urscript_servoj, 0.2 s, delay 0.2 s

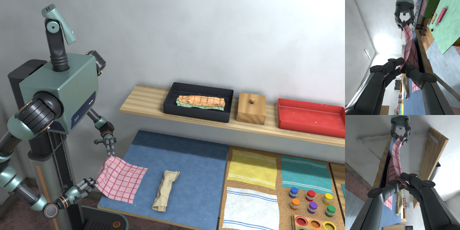R joints -49 8 93 120 -69 -139, 159 -82 848, 49 87 -2, 4 0 100, 0, tips 0 -5 146, 12 3 147, -12 4 148. L joints -49 17 90 129 -71 -140, 159 133 847, 48 -88 -1, -4 -1 -100, 0, tips 0 5 146, 12 -4 147, -12 -4 148. Torso joints 781. Base. Camera 747 -1020 1975, -18 81 -56, 97 23 2
servoj([-0.8634, 0.1435, 1.6203, 2.0960, -1.2046, -2.4222]) # right
rq_move(255) # right
set_thumb([0.000, -0.005, 0.146]) # right
set_index([0.012, 0.003, 0.147]) # right
set_middle([-0.012, 0.004, 0.148]) # right
servoj([-0.8516, 0.2930, 1.5774, 2.2451, -1.2323, -2.4427]) # left
rq_move(255) # left
set_thumb([0.000, 0.005, 0.146]) # left
set_index([0.012, -0.004, 0.147]) # left
set_middle([-0.012, -0.004, 0.148]) # left
set_torso([0.781])
set_base([0.000, 0.000, 0.0000])

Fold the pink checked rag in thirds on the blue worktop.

servoj([-0.9292, 0.1790, 1.7408, 2.1093, -1.1818, -2.3904]) # right
set_thumb([0.000, 0.013, 0.136]) # right
set_index([0.012, -0.011, 0.140]) # right
set_middle([-0.012, -0.012, 0.139]) # right
servoj([-0.9300, 0.3273, 1.7092, 2.2629, -1.1845, -2.4272]) # left
rq_move(254) # left
set_thumb([0.000, -0.013, 0.136]) # left
set_index([0.012, 0.011, 0.140]) # left
set_middle([-0.012, 0.011, 0.140]) # left
